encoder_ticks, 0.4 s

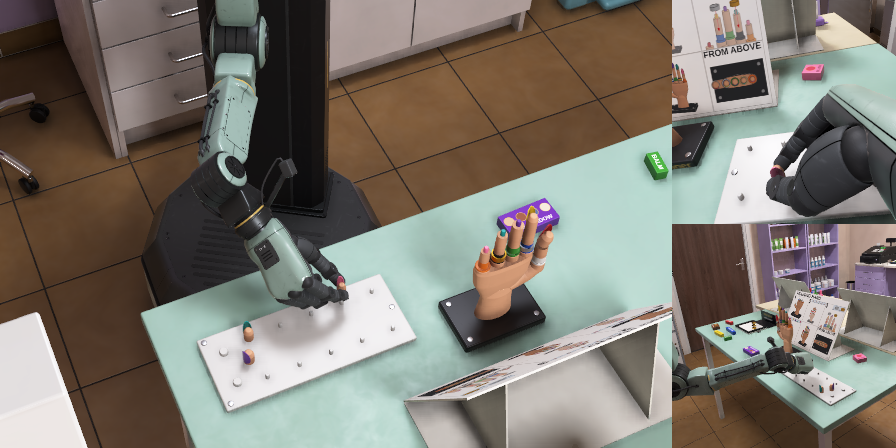R joints -6 2 99 45 -67 2, 546 244 58, -18 68 -71, 97 26 0, 0, tips 19 42 148, 21 70 150, 8 53 79, -13 50 71. Torso joints 669. Base. Camera 1562 367 1562, -60 -8 -79, -14 99 1
1977,2073,3173,2558,1285,2068,0,19,42,148,21,70,150,8,53,79,-13,50,71,669,0,0,2048

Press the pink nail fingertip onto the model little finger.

1977,2075,3191,2553,1269,2083,0,21,55,144,23,57,146,8,54,76,-13,52,68,669,0,0,2048
